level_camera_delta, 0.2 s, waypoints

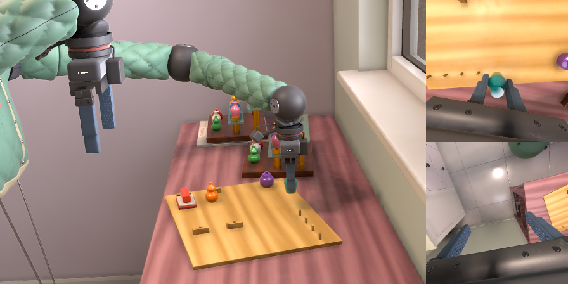R -194 283 944, 0 100 0, 4 0 100, 110. L 155 620 1512, 0 100 0, 8 0 100, 33. Base. Camera 1463, -2 31 95, 100 7 0

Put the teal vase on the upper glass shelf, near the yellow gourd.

L501481505500500500496 B500500500
